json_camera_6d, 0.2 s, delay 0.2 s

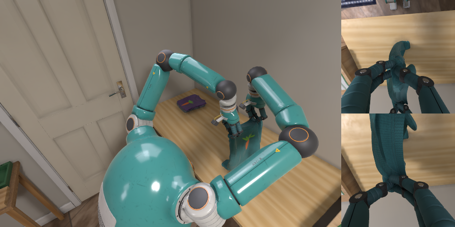R 401 22 850, 26 73 63, -45 -49 75, 0, tips 0 -17 143, 12 -9 142, -12 -4 144. L 268 84 792, 29 72 63, -41 -50 76, 0, tips 0 -1 143, 12 -14 146, -12 -17 145. Base. Camera 1654, -12 -80 -59
{"right": {"position": [0.401, 0.022, 0.850], "rotation": [-0.855, 0.479, -0.198, -0.446, -0.487, 0.751], "gripper": 0.000, "thumb": [0.000, -0.017, 0.143], "index": [0.012, -0.009, 0.142], "middle": [-0.012, -0.004, 0.144]}, "left": {"position": [0.268, 0.084, 0.792], "rotation": [-0.866, 0.478, -0.148, -0.408, -0.502, 0.763], "gripper": 0.000, "thumb": [0.000, -0.001, 0.143], "index": [0.012, -0.014, 0.146], "middle": [-0.012, -0.017, 0.145]}, "base": [0.000, 0.000, 0.000]}

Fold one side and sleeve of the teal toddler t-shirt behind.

{"right": {"position": [0.394, -0.006, 0.822], "rotation": [-0.847, 0.506, -0.166, -0.438, -0.485, 0.757], "gripper": 0.000, "thumb": [0.000, 0.006, 0.132], "index": [0.012, -0.021, 0.134], "middle": [-0.012, -0.021, 0.133]}, "left": {"position": [0.260, 0.054, 0.765], "rotation": [-0.863, 0.492, -0.117, -0.393, -0.507, 0.767], "gripper": 0.000, "thumb": [0.000, -0.024, 0.127], "index": [0.012, 0.008, 0.136], "middle": [-0.012, 0.001, 0.138]}, "base": [0.000, 0.000, 0.000]}
